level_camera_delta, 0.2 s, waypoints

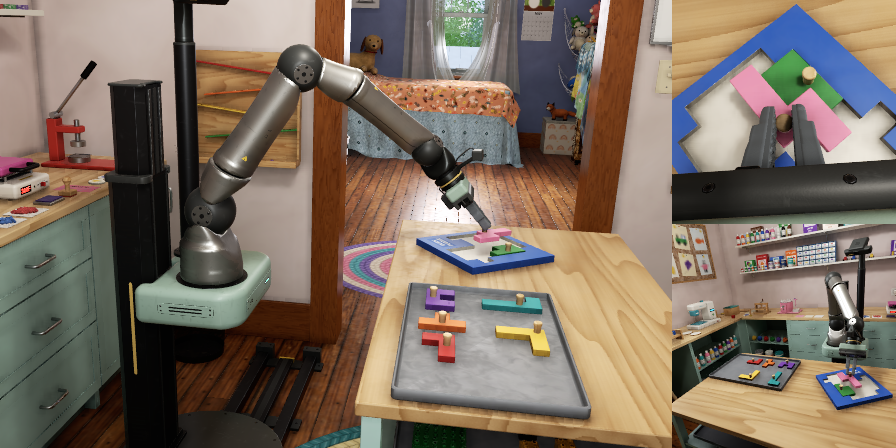R 365 447 1585, 64 75 -13, -20 0 -98, 13. Base. Camera 524, 1 28 96, 100 -3 0

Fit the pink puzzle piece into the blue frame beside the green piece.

R499511501500498500488 B500500500
